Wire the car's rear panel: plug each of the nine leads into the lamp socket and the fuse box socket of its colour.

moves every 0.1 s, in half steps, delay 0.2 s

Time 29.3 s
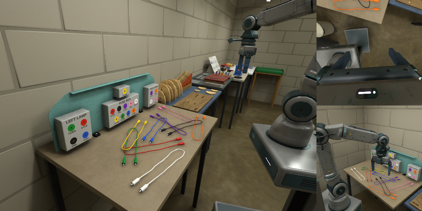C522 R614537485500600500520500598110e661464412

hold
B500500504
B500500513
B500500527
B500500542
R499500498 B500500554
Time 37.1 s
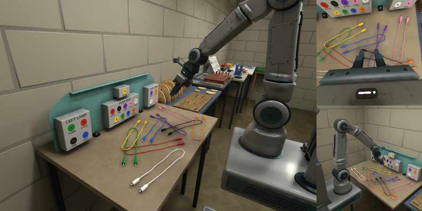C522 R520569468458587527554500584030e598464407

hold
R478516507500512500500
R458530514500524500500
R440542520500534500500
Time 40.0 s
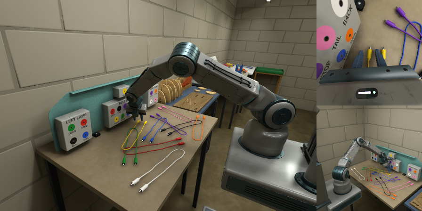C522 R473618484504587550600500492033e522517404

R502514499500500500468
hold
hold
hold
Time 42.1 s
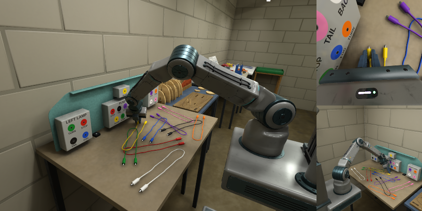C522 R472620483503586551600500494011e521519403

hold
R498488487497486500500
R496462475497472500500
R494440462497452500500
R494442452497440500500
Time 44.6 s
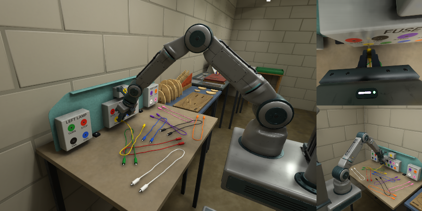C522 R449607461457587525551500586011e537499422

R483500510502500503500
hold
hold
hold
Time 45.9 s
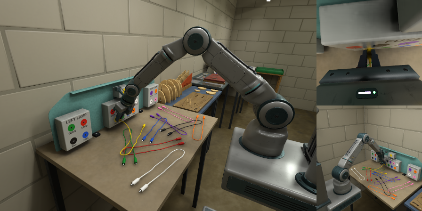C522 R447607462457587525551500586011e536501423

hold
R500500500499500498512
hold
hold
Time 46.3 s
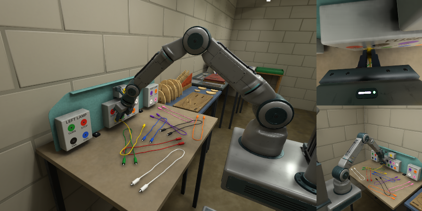C522 R447607462457586526552500586011e536501422

hold
R504496499
R522478493500502500500
R547458490500508500500
R573446500501532502500
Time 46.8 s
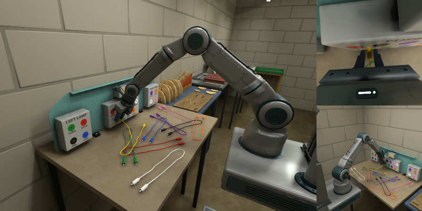C522 R447607462458587525552500586023e536500423

R589450518500558500500
R590460533500574500500
R587470542502578499507
R587480553502578499500
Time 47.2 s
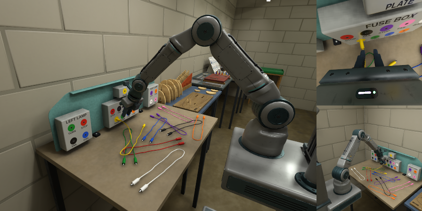C522 R460598462463587533567500574023e542491412

R584490555502574499500
R572508549502558499500
R555522536502538499500
R530520520500520500500
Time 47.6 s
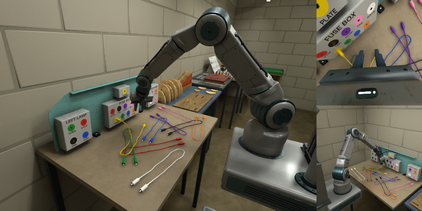C522 R477593471484587547595501530030e541490400

R512510509
hold
R500500500
hold
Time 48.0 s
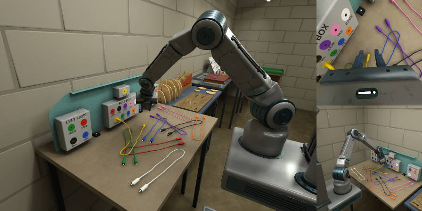C522 R484596476493587549599501513030e539492399

R498510497500506500500
R494532489500518500500e474528492
R492550483502528499500
R492554483502532499500
R493554488500530500500
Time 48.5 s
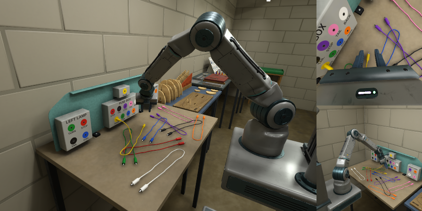C522 R484599475496587550600501508030e537495398

R493560488500524500500
R494560489500516500500
R496554491500508500500
R499542496
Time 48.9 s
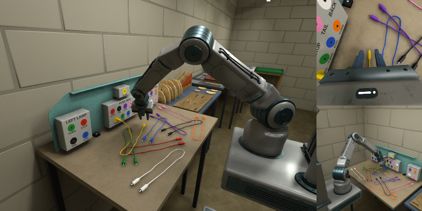C522 R483610473506586550599500487030e528506395

R502532499
R500520500
R500510500
hold
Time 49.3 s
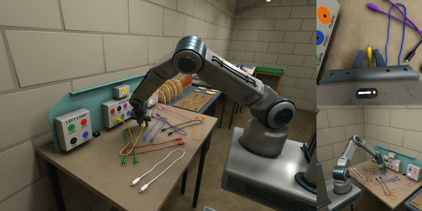C522 R482620471508586550599500484030e525512394

hold
R500504500500500500470
hold
R503504500499500498500
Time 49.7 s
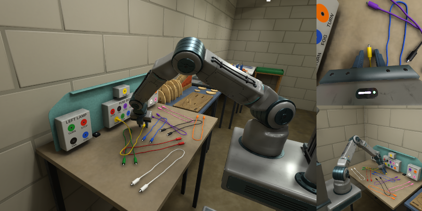C522 R482620471508586550599500484030e524513394

hold
hold
hold
R503476500499492498500
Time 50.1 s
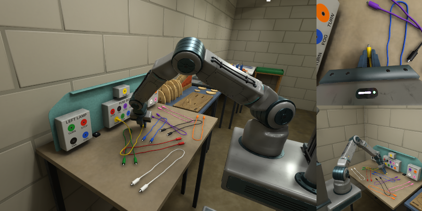C522 R482620471508587550599500484012e524513395

R502448499499480498500
R497418500500460500500
R493408498500444500500
R490406497500436500500
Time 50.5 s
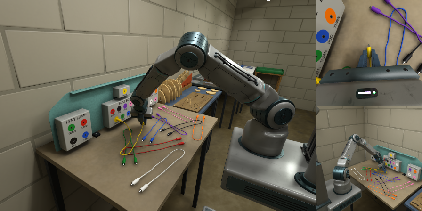C522 R482614471504587550600500493012e527508395

R488412497500432500500
R486418498500432500500
R480420497498432501500
R476418498497432500500
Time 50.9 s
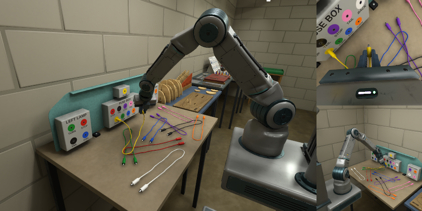C522 R480596470482586547593500537012e541491399

R472416499497434500500
R462412503500438500500
R454416505500448500500
R448446511500468500500
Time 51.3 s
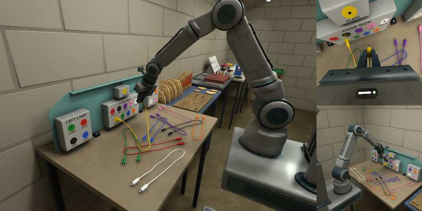C522 R475579470463587533567500574012e557479414

R450482517498486501500
R465504514
hold
R500498500
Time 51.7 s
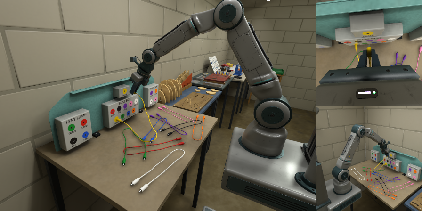C522 R465570473457587525551500586012e562479424

hold
hold
R498500501
R489500508
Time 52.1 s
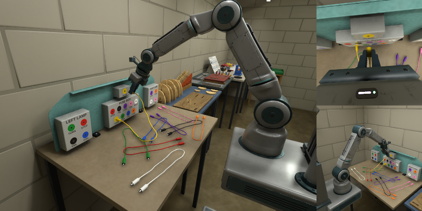C522 R465570473457587525551500586012e561479425

R478500514
R475502516
R478500514
R481498512
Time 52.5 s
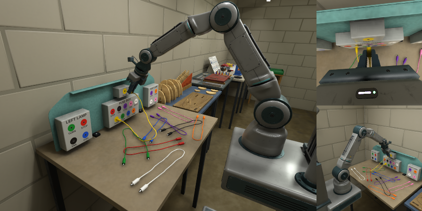C522 R462570475457587525551500586012e559481426

R483500510
R483500510502500503500
R483500510
hold
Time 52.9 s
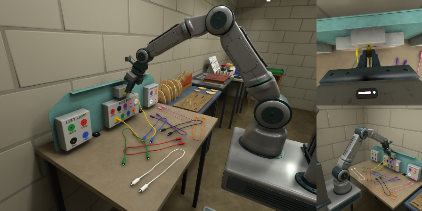C522 R459570477458587525551500586011e556483428

R484500509
hold
hold
R481500512504500505500
R475500514
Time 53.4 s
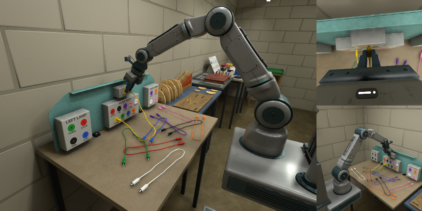C522 R458570477458587525551500586011e555484428

R475500514
R481498512
hold
hold
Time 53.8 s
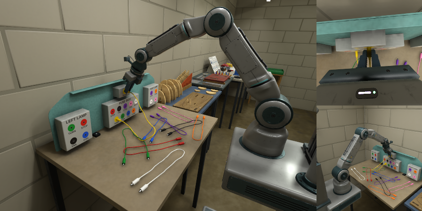C522 R457570478458587526551500586011e554485428

R492500506
R500500500501500502500
R502500499
hold
hold
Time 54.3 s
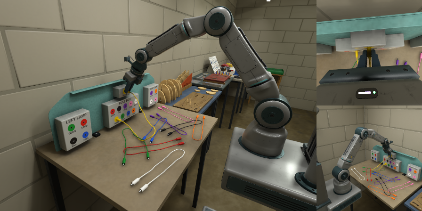C522 R457570478458587526551500586011e555484428

R502500499500500500511
hold
R504496499
R520478490
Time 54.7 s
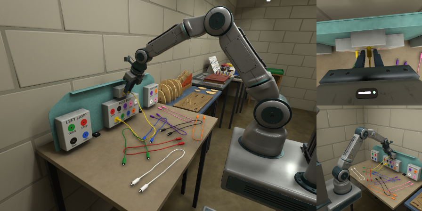C522 R458570478457587526551500586022e555484428

R540460480500502500500
R564456479500504500500
R578474491500510500500
R578516524500516500500
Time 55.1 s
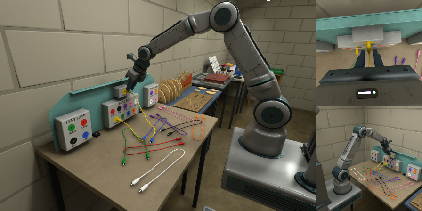C522 R463565475457587526552500586022e559481426

R568550551500522500507
R563572570499526498500
R559574576500530500500
R559572576500530500500
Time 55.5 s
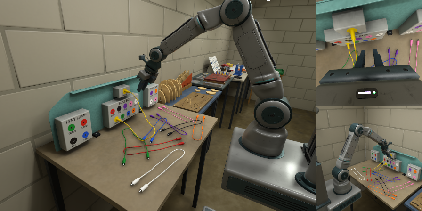C522 R478570480461586531561500579030e567475423

R558574574500530500500
R555574574500530500500
R557576572500530500500
R554578569500526500500
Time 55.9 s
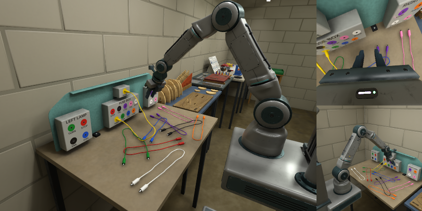C522 R490585495468587538576500565029e562479427

R549578566502522499500
R538572551502516499500
R525560534
R515536516
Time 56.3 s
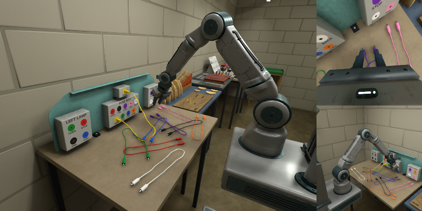C522 R500600509475587543586500550029e555487434

hold
hold
hold
hold
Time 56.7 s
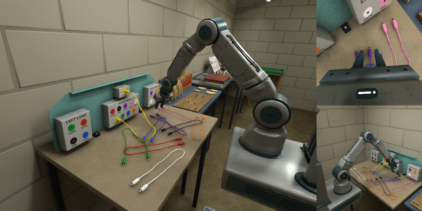C522 R503607512476587544587499549029e552491438

R498528501
R500554503498498501500
R501566502
R501550502
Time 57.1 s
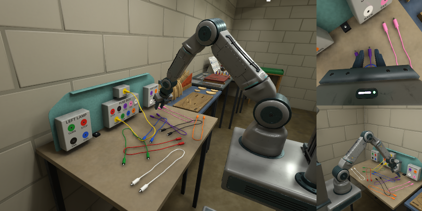C522 R503610512476587544587499549029e552492438

R502536499
R500528500
R501516502
hold
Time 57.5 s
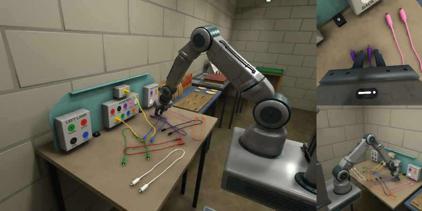C522 R503619512475587543587500549029e548498443

R500504500500500500470
hold
hold
hold
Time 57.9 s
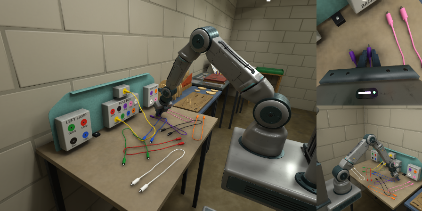C522 R503620512475587543587500549012e547499443

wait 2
R494478492496496505500
R490454480493490510500
R482440466486482521500
R475444454479478526500
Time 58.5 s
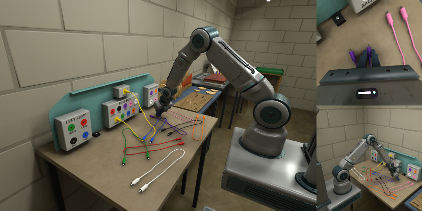C522 R502620512474587543587501550012e548499443

R470450450476474531500
R468454447474472532500
R466460445471472532500
R461462442467470532500
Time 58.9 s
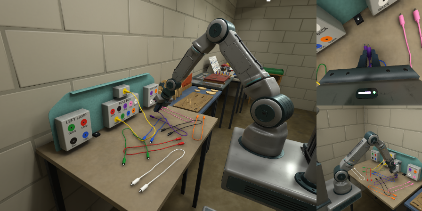C522 R498609504456585528577521560012e570491455

R452460429461466534500
R446452421459466536500
R437450412464470529500
R427458412473478520500
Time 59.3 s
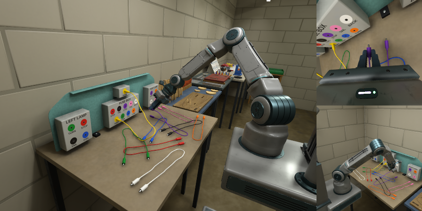C522 R490601492436576499557549566012e595502475

R416470418
R416482441495496504500
R425494476
R445506504
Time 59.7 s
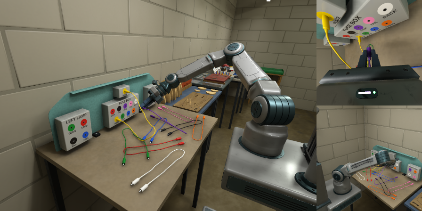C522 R476593475427564475538568563012e597516484

R471506512
R491502504
hold
hold
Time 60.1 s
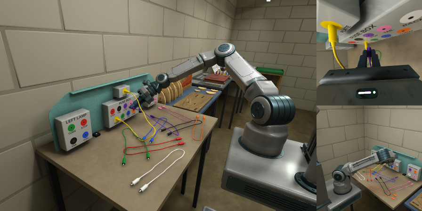C522 R464593473427564475538568563012e586517482

hold
hold
R490500510
R477502520
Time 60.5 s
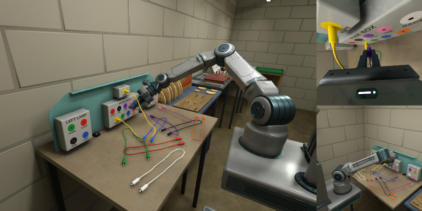C522 R464593473427564475538568563012e586517482

R473502520
R476502515
R483498510
R484500509
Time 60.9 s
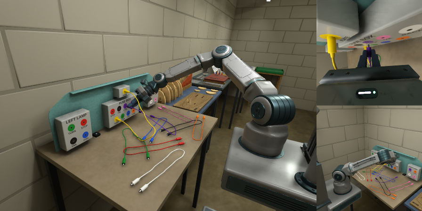C522 R460593476427564475538568563012e584519483

R483500510501502502500
R483500510
R484500509
hold
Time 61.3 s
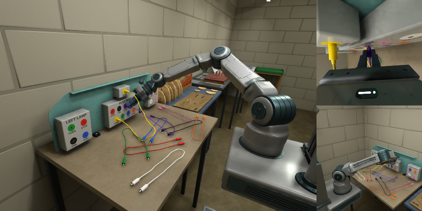C522 R458593478427564475538568563012e581521483

hold
hold
hold
R489500508
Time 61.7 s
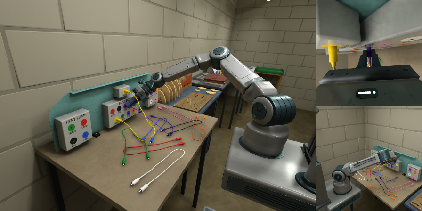C522 R458593478427564475538568563012e580521482

R486500511501504504500
hold
hold
hold
R494500505501502502500
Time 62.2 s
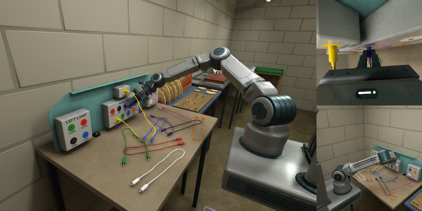C522 R458593478427563475537569563012e580522483

R500500500500500500500
R502500499
hold
hold
R502500499502500499511
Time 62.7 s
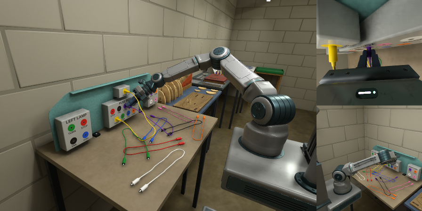C522 R458593478427563475537569563012e581521483

hold
R504496499
R524482499
R552464499500498500500
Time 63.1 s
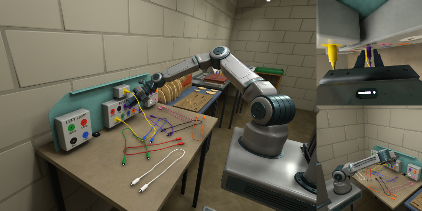C522 R458593478427563475538568563023e581521482

R577448490505484496500
R590442480511466494500
R584448469520448493500
R574462459525438494500
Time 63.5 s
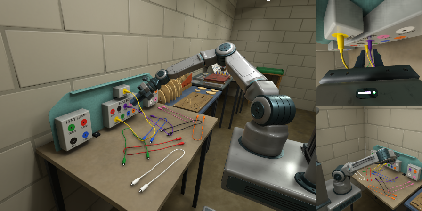C522 R467587477428564473536567565023e589515482

R559482446526434495500
R548500437528432497500
R537512432527432500500
R530518433528432504500
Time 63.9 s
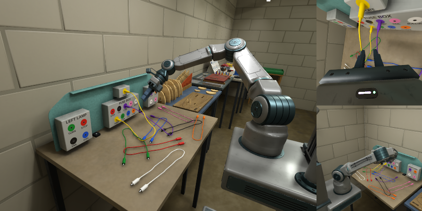C522 R482579469444572460510554584023e598510481

R526522435526434508500
R526524435524434509500
R524528435524434512500e479518506
R524532435522434516500
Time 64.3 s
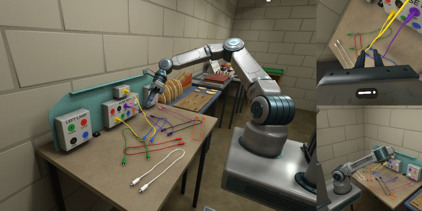C522 R488582456463580453468537587023e594511481

R522538436519434518500
R522544436517434520500
R515558436517434522500
R510568443512438523500
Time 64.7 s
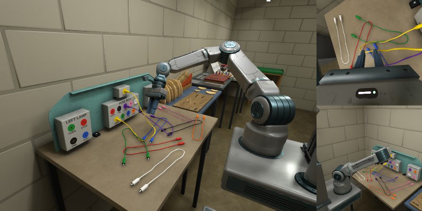C522 R493589443477585452429519568023e590515482

R501572462508456517500
R494564482503476510500
R494540495501490504500
hold
